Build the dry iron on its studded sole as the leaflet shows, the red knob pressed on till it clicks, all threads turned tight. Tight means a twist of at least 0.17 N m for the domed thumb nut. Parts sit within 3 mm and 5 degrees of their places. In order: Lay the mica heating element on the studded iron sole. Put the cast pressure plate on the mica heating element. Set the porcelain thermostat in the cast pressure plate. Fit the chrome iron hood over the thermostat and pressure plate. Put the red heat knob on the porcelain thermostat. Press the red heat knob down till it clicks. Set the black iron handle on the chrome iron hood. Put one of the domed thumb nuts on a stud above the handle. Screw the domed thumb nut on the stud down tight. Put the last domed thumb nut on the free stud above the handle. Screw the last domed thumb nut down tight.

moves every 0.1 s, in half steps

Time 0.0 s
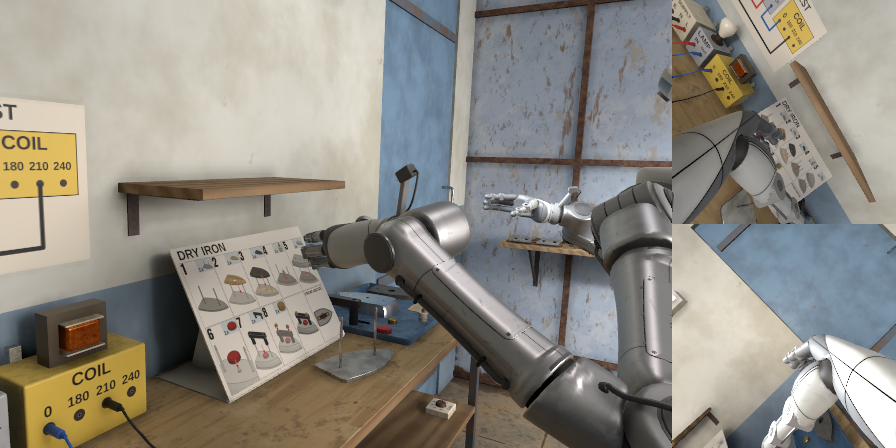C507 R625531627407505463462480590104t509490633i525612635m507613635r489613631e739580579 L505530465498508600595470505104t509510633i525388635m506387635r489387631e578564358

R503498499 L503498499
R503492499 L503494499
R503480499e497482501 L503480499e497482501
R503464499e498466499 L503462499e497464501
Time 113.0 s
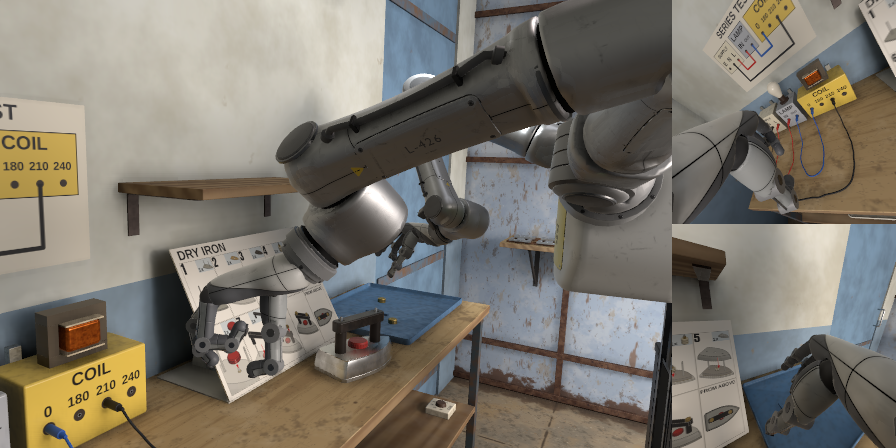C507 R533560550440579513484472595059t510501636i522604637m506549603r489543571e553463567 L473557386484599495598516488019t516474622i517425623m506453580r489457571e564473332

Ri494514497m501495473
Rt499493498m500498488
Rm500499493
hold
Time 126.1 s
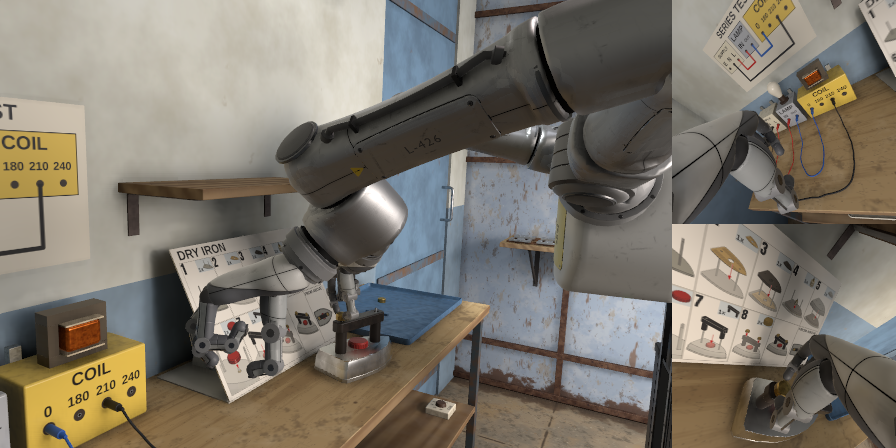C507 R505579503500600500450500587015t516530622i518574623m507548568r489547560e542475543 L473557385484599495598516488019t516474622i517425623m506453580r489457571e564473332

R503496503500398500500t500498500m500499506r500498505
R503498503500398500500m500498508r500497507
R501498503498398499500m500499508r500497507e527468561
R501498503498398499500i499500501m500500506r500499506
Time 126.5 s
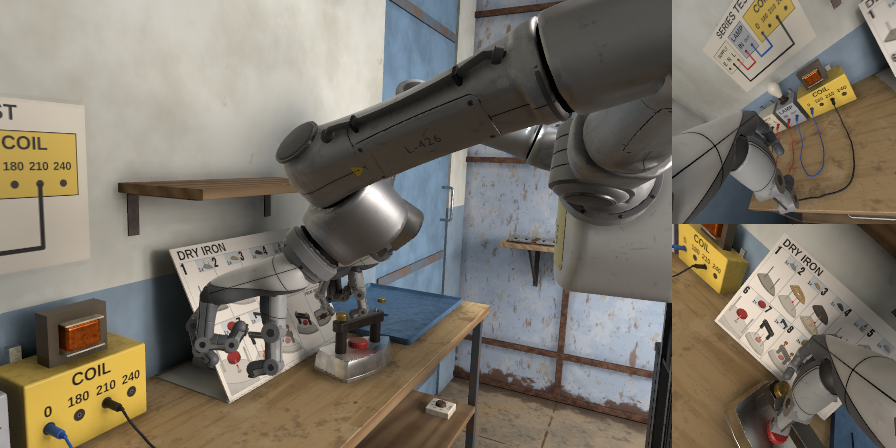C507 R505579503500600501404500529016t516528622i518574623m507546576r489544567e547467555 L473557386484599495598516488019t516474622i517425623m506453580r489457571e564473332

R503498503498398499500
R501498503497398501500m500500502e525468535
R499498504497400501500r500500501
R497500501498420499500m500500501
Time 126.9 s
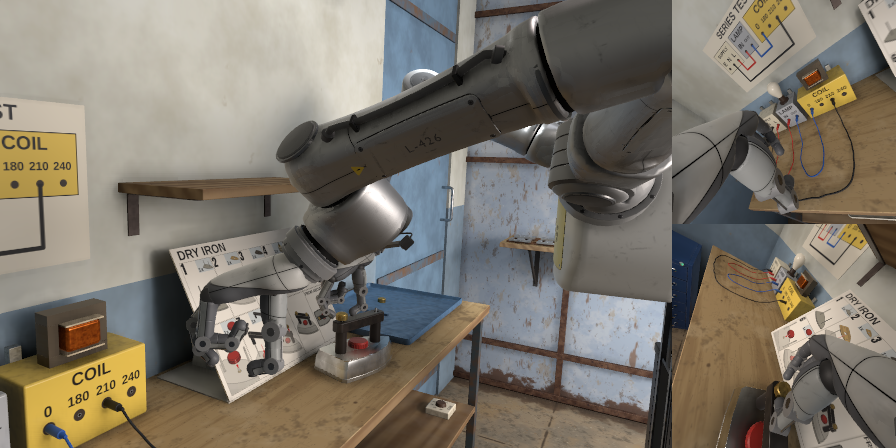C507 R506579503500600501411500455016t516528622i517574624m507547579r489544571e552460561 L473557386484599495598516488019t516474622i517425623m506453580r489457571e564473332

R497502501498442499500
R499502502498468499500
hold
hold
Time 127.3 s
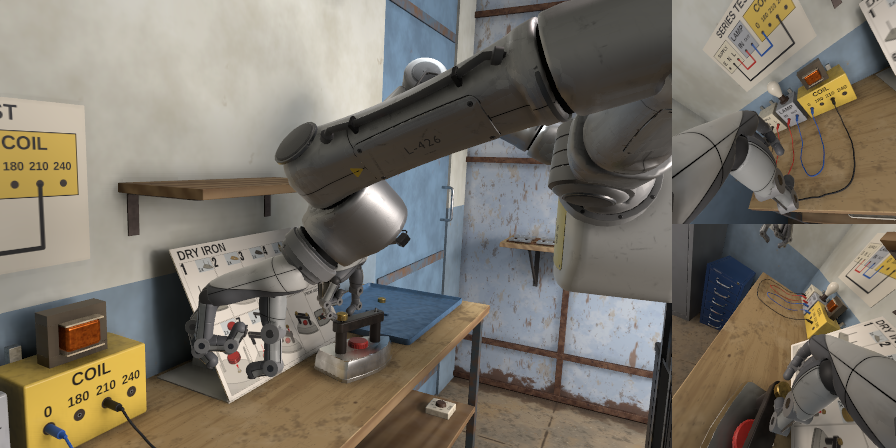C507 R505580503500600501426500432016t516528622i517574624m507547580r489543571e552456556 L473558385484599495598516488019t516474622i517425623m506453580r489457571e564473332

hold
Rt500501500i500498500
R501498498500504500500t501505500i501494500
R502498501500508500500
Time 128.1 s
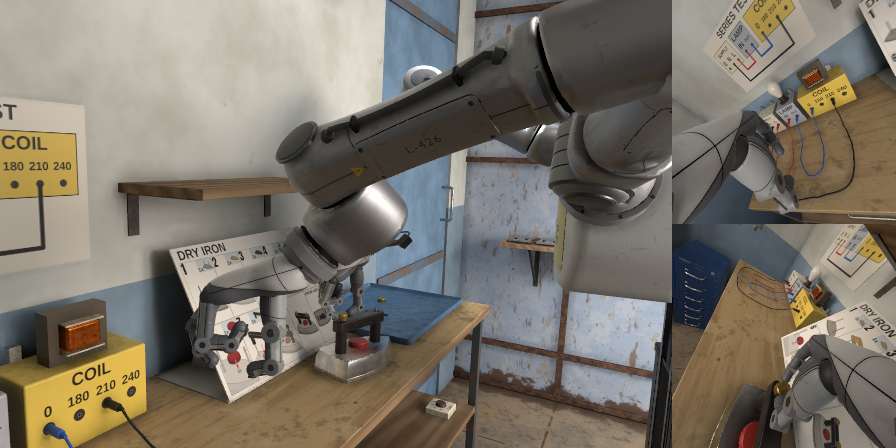C507 R505580503501600500412501453011t516530622i518568625m507547580r489543571e552461563 L473557385484599495598516488019t516474622i517425623m506453580r489457571e564473332

R505500504499598502500t501510497i501492495m500500496r500500497
R504498501501604503500t500509498i501491496r500500497e472544468
R504498499502606501500t500508498i501490496m500500497r500500497
R504498499502606501500t500507498m500500497r500500497
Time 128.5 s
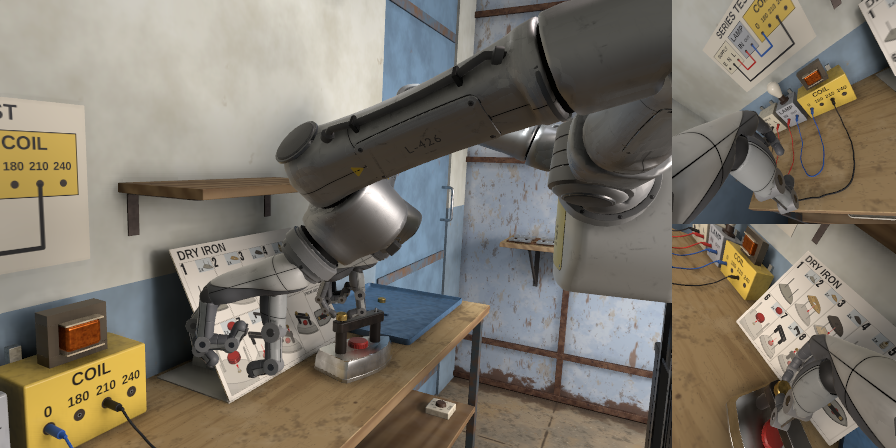C507 R505580503501600499403501524008t517533622i518568624m507547576r489543568e548470559 L473557385484599495598516488019t516474622i517425623m506453580r489457571e564473332

R504498499502606501500t500507498m500500497r500500497
R504498499502606501500t500507498m500500497r500501497
R504500499502608501500t500507498m500500497r500501497
R503500497502606501500
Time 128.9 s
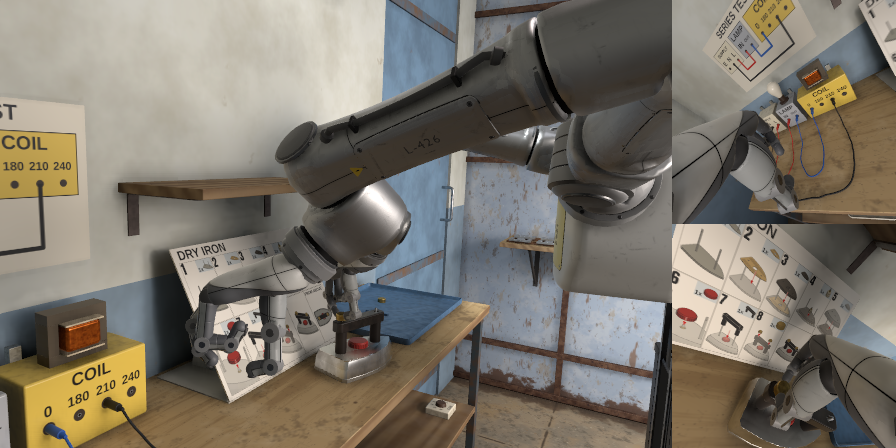C507 R505580503500600499448501585008t517533622i518568624m507547572r489544563e542479547 L473557386484599495598516488019t516474622i517425623m506453580r489457571e564473332

R503498497502606501500t500507498m500500497r500501497
R503498499500606500500t500507498m500501498
R503500499500602500500t500507499m500501498r500501498
R503500499500582500500t500507499m500501499r500501499
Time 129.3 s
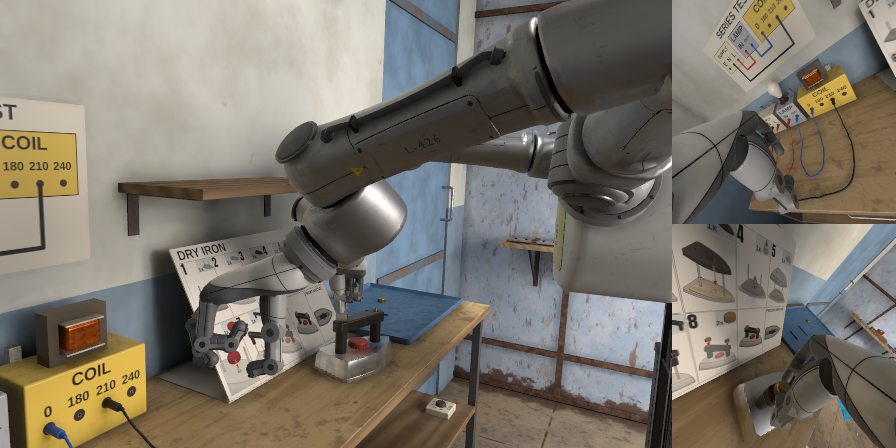C507 R505580503500600500522500598009t517533622i518568624m507548569r489545561e540490541 L473557386484599495598516488019t516474622i517425623m506453580r489457571e564473332

R503498499500556500500t500507498m500501499
R504498499500528500500t500507498
R504500499500510500500t500507498
Rt500507498
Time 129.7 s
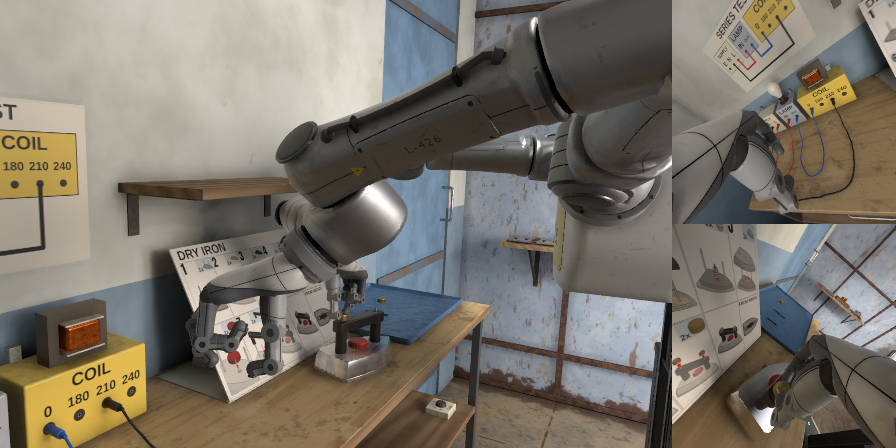C507 R506580503501600500547500588009t517533622i518568624m507548568r489546560e540494541 L473557386484599495598516488019t516474622i517425623m506453580r489457571e564473332

Rt500507498
R504498501500500500500t500507498
Rt500507498
Rt500507498
Rt500507498
Rt500506499i502492497
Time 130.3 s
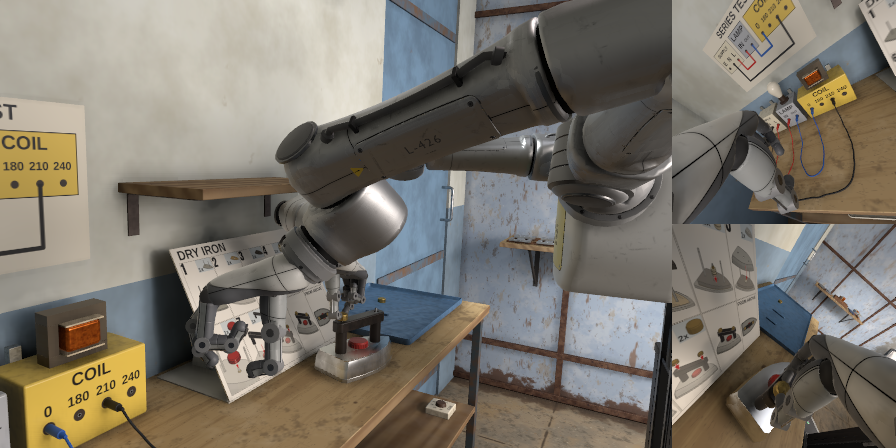C507 R506579503501600500548499588009t517533622i518568624m507549568r489546560e540494541 L473557385484599495598516488019t516474622i517425623m506453580r489457571e564473332

R503498499499488502500t500503500i501497499
R501498498499474502500t500500499i499500500
R501496498499456502500t500499500i499500500
R503494499499442502500i500500499
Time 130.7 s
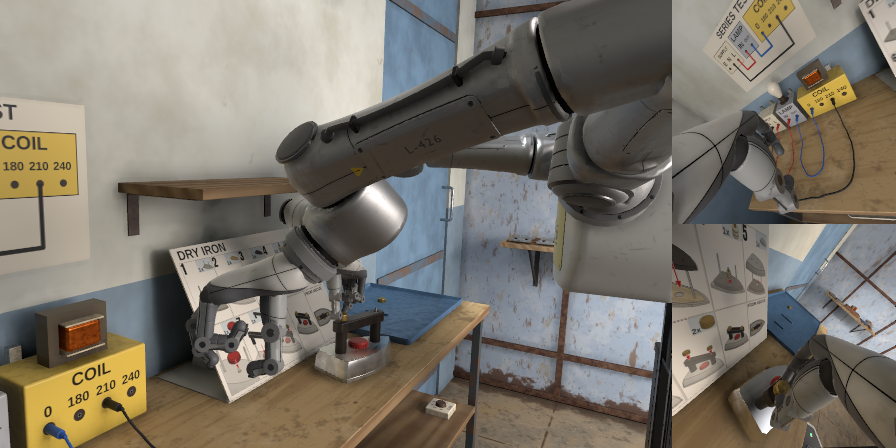C507 R506579503500600500533500594011t517532622i518570625m507549568r489546560e540492541 L473557386484599495598516488019t516474622i517425623m506453580r489457571e564473332

R503494499500422500500t500498500i500500499
R502496501500406500500t500497500i500501499
R502496501500398500500t500496500i500502500
R504496501500396500500t500498500i500503500
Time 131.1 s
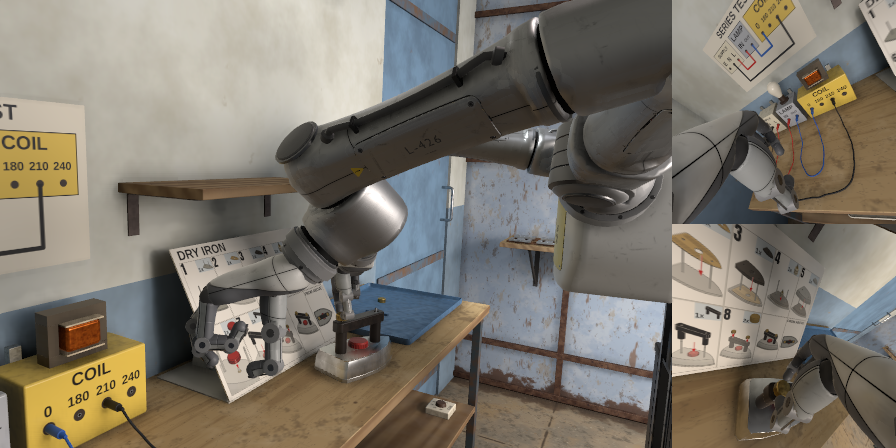C507 R505579503501600500470500595015t516529622i518572624m507549568r489546560e541482544 L473557385484599495598516488019t516474622i517425623m506453580r489457571e564473332

R503498503499396502500i500502500
R503498503499398502500m500499502r500499502
R503498503500398500500t500499500m500499506r500499506
R503496503500398500500m500500506r500497507
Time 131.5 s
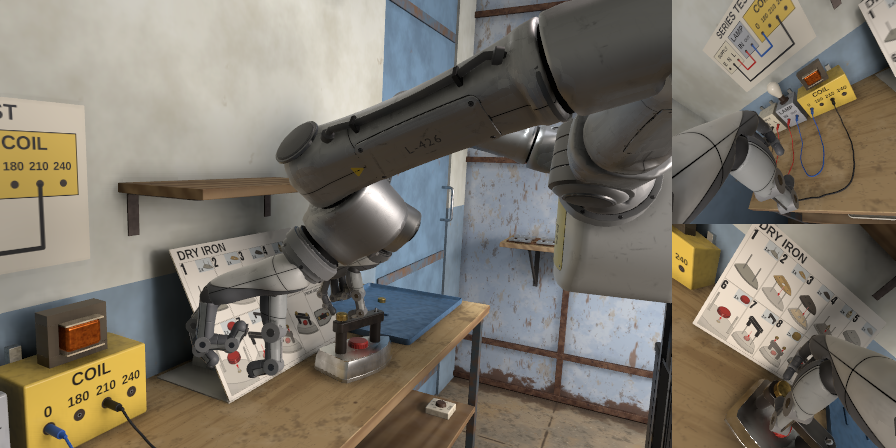C507 R506579503500600501412500548016t516528622i518574624m507547570r489545562e546473555 L473557386484599495598516488019t516474622i517425623m506453580r489457571e564473332

R503496503498398499500m500500507r500498507e531472567
R503498503498398499500m500500506r500499505
R501498503498398499500m500499505e529468541
R499500502496400499500r500500502e518450497
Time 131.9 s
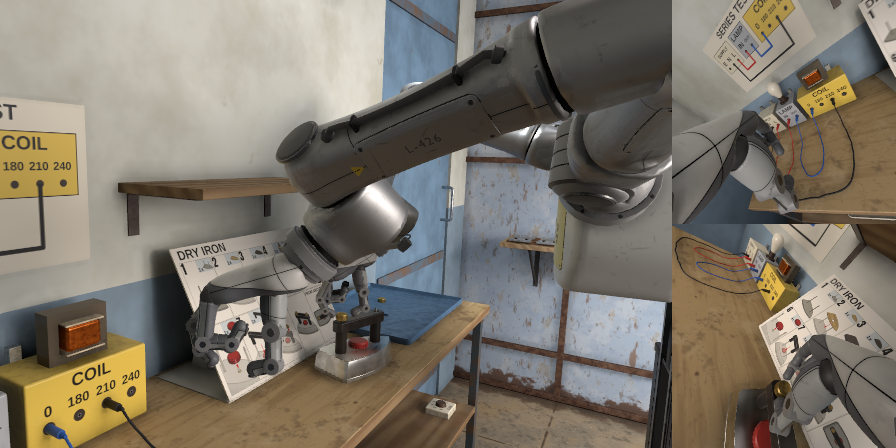C507 R506579503501600502403501475017t516528622i518574624m507547579r489543570e552467566 L473557386484599495598516488019t516474622i517425623m506453580r489457571e564473332

R497502501496416501500
R496504501496438501500
R497506501498466499500
R499500502
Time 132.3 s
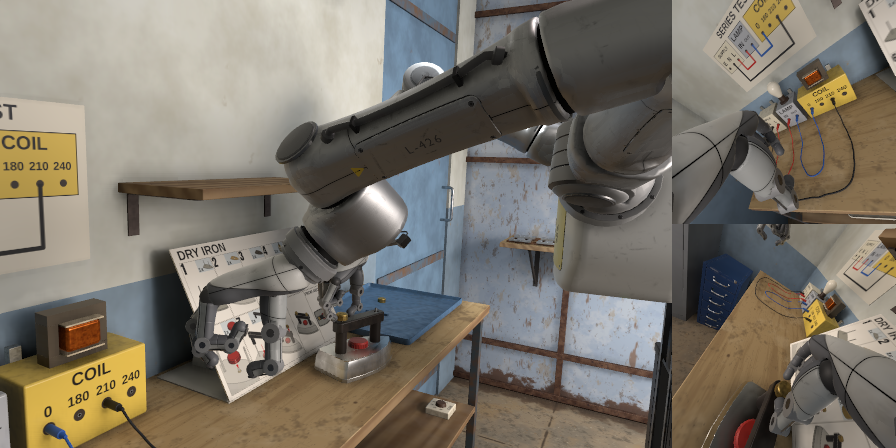C507 R505580503500600500426500433017t516528622i518574624m507547580r489543571e552458557 L473557385484599495598516488019t516474622i517425623m506453580r489457571e564473332

hold
hold
Ri500499500
R502498501500504500500t500504501i500495500
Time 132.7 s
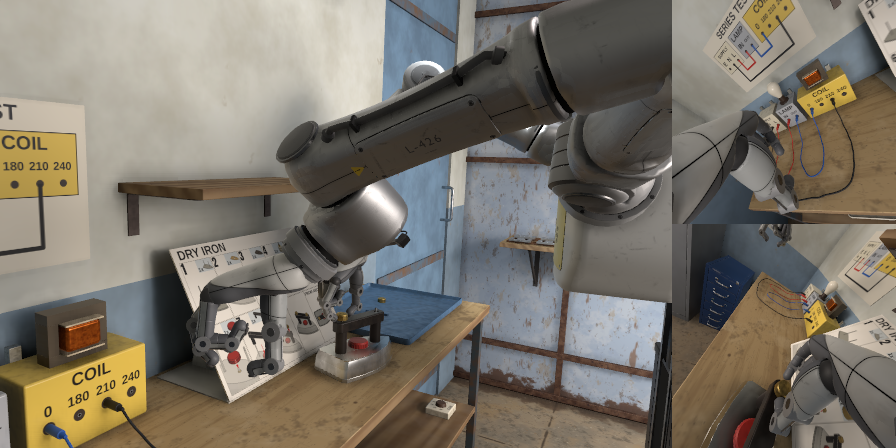C507 R505580503500600500426500433017t516528622i518574624m507547580r489543571e552458557 L473557386484599495598516488019t516474622i517425623m506453580r489457571e564473332

R502498501500506500500
R504500501500514500500t501505500i501495500
R506500502500534500500t500501500i501494500
R506500502500556500500e505566571
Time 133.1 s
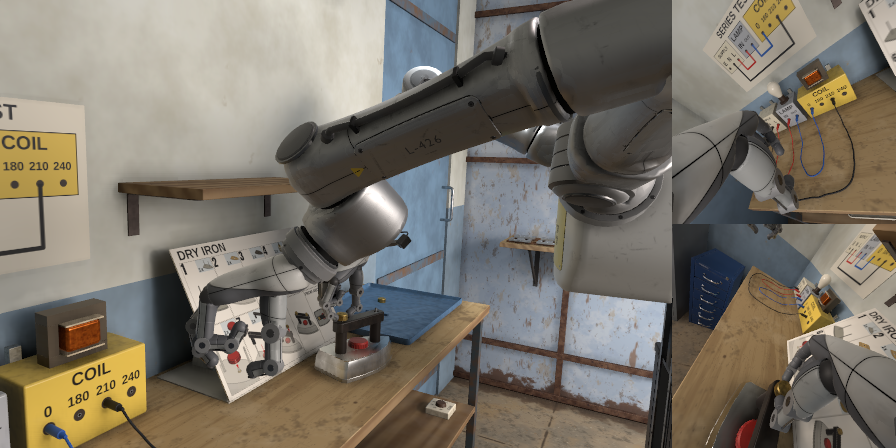C507 R505580503501600500421501439011t516531623i518569624m507547580r489543571e553462564 L473557385484599495598516488019t516474622i517425623m506453580r489457571e564473332

R505500504499580502500t500504499i500497499e497570549
R503500503499598502500t501508498i501494497m500500497r500501498
R504498499501606503500t501510497i502490495r500500497
R505498497502606501500t500509497m500500496r500500497e462536434
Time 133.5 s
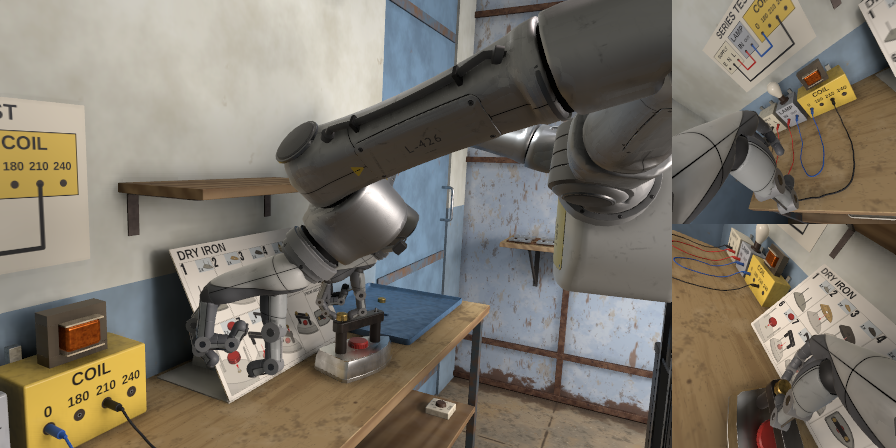C507 R505580503501600499400501505009t517533622i519568624m507547577r489544569e550474567 L473557386484599495598516488019t516474622i517425623m506453580r489457571e564473332

R503498497502606501500t500509498i501490496m500500497r500500497
R503496497502606501500t501509498m500500497r500500497
R503496497502606501500t501509498m500500497r500500497
R503498499502606501500t501509497m500500497r500501497
